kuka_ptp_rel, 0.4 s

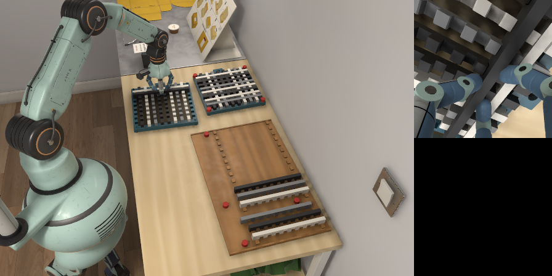R joints 90 47 87 9 47 -47, -16 -577 44, 0 0 -100, 66 -75 0, 27, tips 0 -10 146, 24 13 146, -23 14 146. Torso joints 291. Base. Camera -852 399 1073, 37 -59 -72, -85 -53 0

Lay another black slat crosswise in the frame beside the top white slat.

GRIP(43.5)
SET_thumb({thumb_x 0.0, thumb_y -18.2, thumb_z 5.5})
SET_index({index_x 13.5, index_y 12.3, index_z 2.0})
SET_middle({middle_x -13.1, middle_y 12.2, middle_z 1.9})
